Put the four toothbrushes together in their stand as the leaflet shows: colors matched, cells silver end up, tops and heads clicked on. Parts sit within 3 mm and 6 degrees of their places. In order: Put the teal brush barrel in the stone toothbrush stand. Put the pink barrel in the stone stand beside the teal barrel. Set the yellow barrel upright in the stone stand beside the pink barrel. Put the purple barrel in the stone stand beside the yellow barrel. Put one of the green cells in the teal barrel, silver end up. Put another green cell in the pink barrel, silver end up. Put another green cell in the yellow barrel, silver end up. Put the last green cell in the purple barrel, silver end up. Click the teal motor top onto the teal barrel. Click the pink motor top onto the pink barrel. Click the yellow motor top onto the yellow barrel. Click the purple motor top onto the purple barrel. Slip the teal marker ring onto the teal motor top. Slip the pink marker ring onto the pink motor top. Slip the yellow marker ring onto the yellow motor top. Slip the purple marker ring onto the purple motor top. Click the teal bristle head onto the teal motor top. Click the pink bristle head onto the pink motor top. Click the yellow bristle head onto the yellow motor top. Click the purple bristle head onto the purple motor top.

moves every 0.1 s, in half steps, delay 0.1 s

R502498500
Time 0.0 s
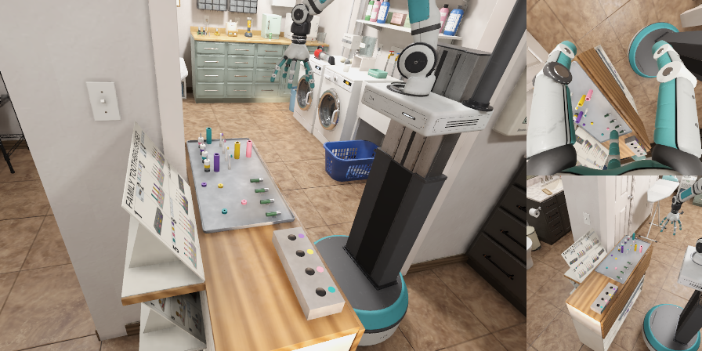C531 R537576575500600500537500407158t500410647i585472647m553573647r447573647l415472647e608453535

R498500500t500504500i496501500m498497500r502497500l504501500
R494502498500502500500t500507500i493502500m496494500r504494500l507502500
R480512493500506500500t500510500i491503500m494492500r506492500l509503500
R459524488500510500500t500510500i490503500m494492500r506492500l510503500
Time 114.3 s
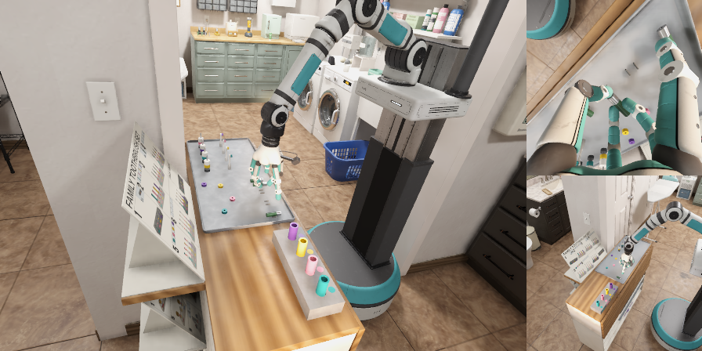C531 R513639466492599490401491487024t500482645i589471645m512517645r487517646l411471645e573496507

R528474428473546512500
R526476434471548510500
R524478438469548510500
R524478440469546510500
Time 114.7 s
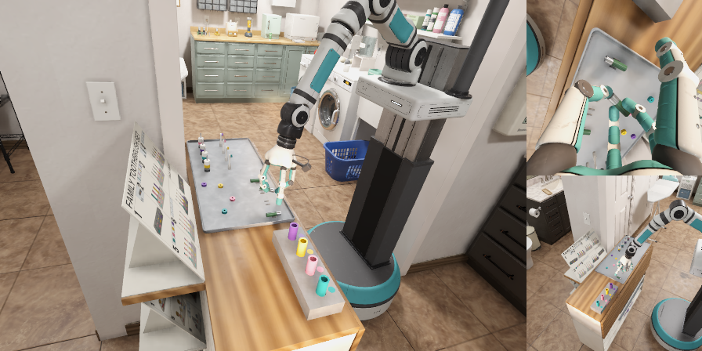C531 R519634451480595477403485521024t500482645i589471645m512517645r487517646l411471645e578492504

R522478441471546510500t500500499
R523480443471546510500
R523480443469544510500
R522478441467544510500t500501500m493499498
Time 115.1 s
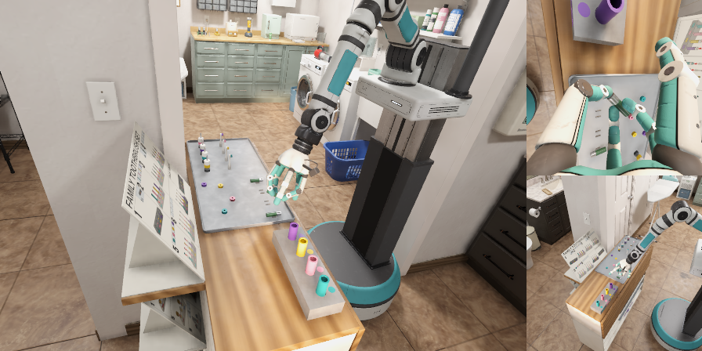C531 R524629436461585465421489561024t500482645i589471645m512516645r487517646l411471645e587490497

R523480443464542508500
R523482445462540508500
R523482445463540510500
R523482445463540510500m492498497
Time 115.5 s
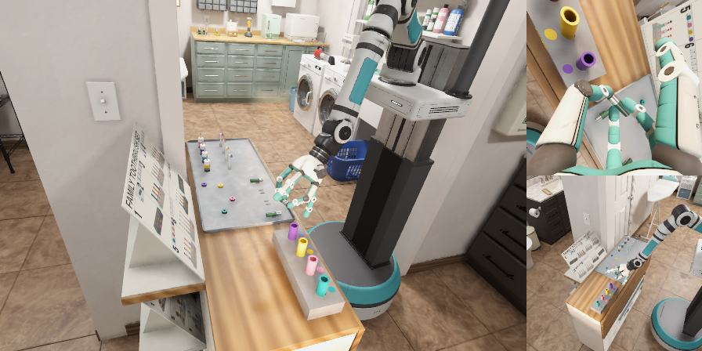C531 R528625424446574460442503582024t500482645i589471645m513517646r487517646l411471645e592491491

R523480445461538510500
R523482445459536510500
R523480445457534513500
R523482445455532513500
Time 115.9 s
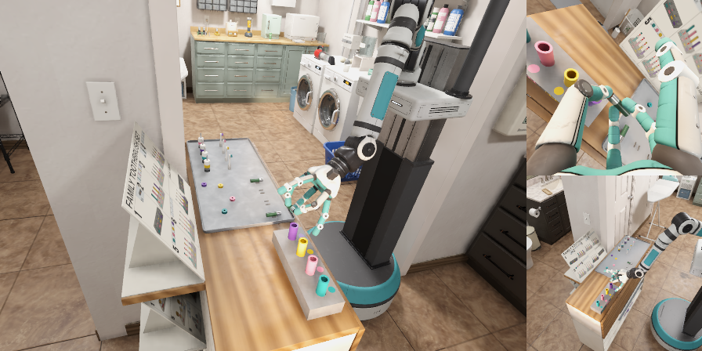C531 R532621411429557458468526591024t500482645i589471645m512517646r487517646l411471645e600497482

R523482443455530511500
R523482443453528511500
R523482443451526513500
R523482443451524513500t500500501
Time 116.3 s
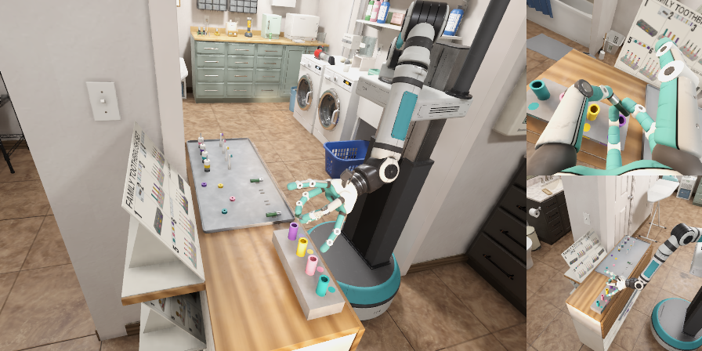C531 R537617398416537460486556582024t500482645i589471645m512517646r487517646l411471645e608507474

R522484441451524511500
R522490439449520511500
R522500441449518511500t500503497m497497498r503497498
R517518455456514509500
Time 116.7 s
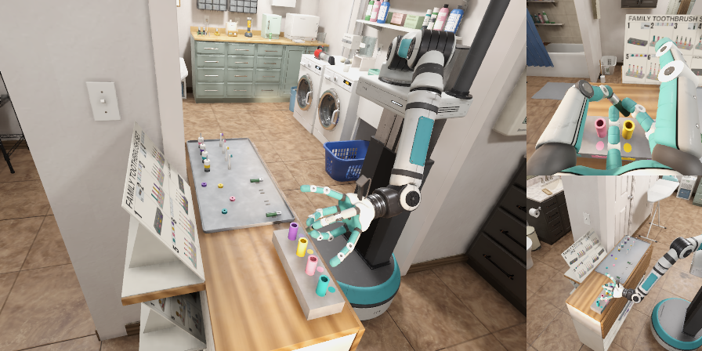C531 R541614384407515466493582557024t500481646i589471645m512516646r487517646l411471645e616524468

R512530471466510506500t500503498
R507526490480504505500t500502499
R504514500492500502500
Rt500501500
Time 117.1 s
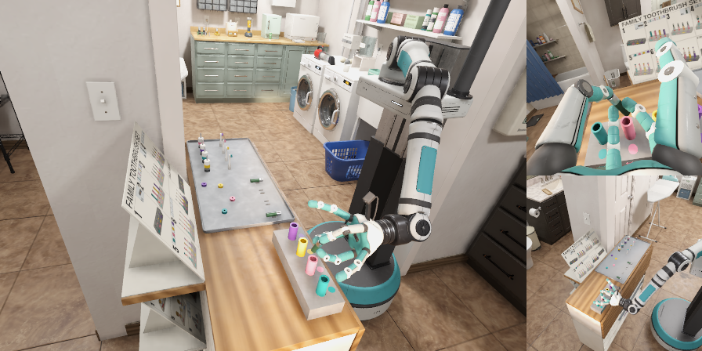C531 R544619377404503472494594534023t500483644i589471645m513516645r487516645l411471645e619545466

Rm496498499r504498499
R500498504
Rr505498498
Rm495498498
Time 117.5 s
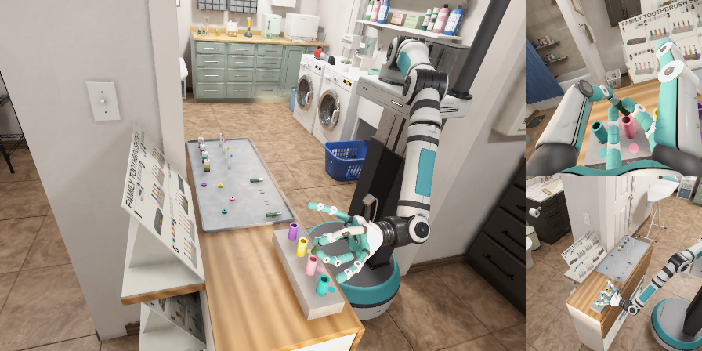C531 R544620377404503472493594534023t500483645i589471645m513516646r487516646l411471645e619546467

hold
Rr505499498
hold
hold
R500498502500504494500
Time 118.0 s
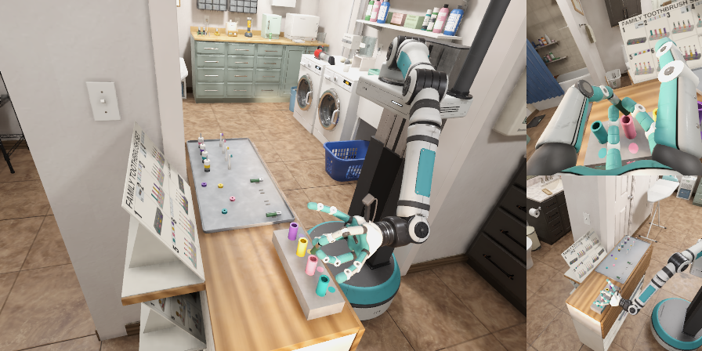C531 R544620377404503472493594534022t500483645i589471645m513515646r487516645l411471645e619546467

R498502500501506488500
R500506500r505500499
R502512504m494499498
R502512504
